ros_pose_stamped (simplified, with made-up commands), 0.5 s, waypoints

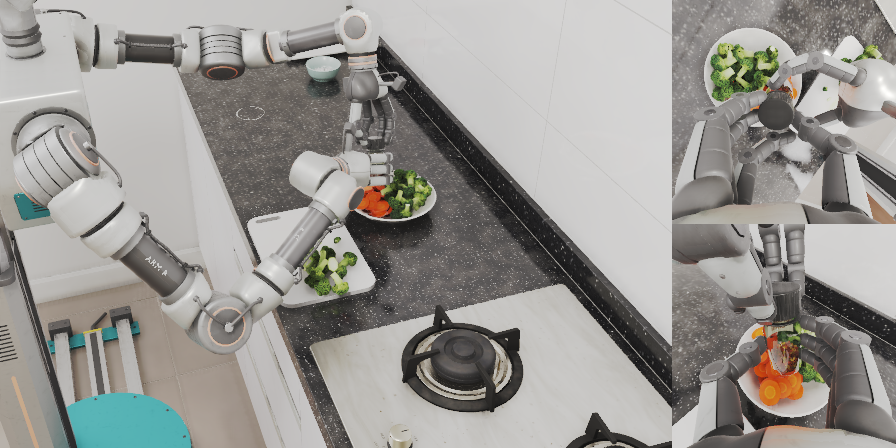R 687 -52 994, 74 54 -39, 65 -73 21, 34, tips 0 -27 144, 23 24 146, 0 25 146, -23 25 146. L 685 -26 1046, -3 -37 -93, -84 -50 22, 30, tips 0 15 144, 23 -27 147, 0 -32 146, -23 9 138. Base. Camera 137 -1445 1934, 25 77 -59, 95 -32 -1
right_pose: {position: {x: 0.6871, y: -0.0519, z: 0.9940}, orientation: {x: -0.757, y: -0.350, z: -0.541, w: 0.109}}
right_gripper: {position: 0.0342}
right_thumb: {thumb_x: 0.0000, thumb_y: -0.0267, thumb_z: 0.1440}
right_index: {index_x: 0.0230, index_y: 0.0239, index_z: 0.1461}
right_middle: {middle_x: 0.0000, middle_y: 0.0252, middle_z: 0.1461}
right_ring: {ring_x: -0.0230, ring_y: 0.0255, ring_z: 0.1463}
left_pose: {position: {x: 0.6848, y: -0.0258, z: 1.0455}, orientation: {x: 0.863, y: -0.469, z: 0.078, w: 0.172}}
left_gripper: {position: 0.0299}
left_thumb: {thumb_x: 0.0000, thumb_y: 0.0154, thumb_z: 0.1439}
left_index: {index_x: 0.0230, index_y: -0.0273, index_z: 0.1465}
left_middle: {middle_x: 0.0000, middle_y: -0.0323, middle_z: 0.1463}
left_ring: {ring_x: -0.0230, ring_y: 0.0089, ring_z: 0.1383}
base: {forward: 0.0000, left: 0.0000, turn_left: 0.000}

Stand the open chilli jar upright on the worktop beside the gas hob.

right_pose: {position: {x: 0.6868, y: -0.0523, z: 0.9943}, orientation: {x: -0.757, y: -0.348, z: -0.542, w: 0.108}}
right_gripper: {position: 0.0191}
right_thumb: {thumb_x: 0.0000, thumb_y: 0.0039, thumb_z: 0.1316}
right_index: {index_x: 0.0230, index_y: 0.0065, index_z: 0.1404}
right_middle: {middle_x: 0.0000, middle_y: 0.0068, middle_z: 0.1403}
right_ring: {ring_x: -0.0230, ring_y: 0.0061, ring_z: 0.1395}
left_pose: {position: {x: 0.6853, y: -0.0273, z: 1.0470}, orientation: {x: 0.895, y: -0.404, z: 0.064, w: 0.178}}
left_gripper: {position: 0.0154}
left_thumb: {thumb_x: 0.0000, thumb_y: -0.0098, thumb_z: 0.1314}
left_index: {index_x: 0.0230, index_y: -0.0047, index_z: 0.1395}
left_middle: {middle_x: 0.0000, middle_y: -0.0074, middle_z: 0.1388}
left_ring: {ring_x: -0.0230, ring_y: 0.0090, ring_z: 0.1383}
base: {forward: 0.0000, left: 0.0001, turn_left: 0.000}
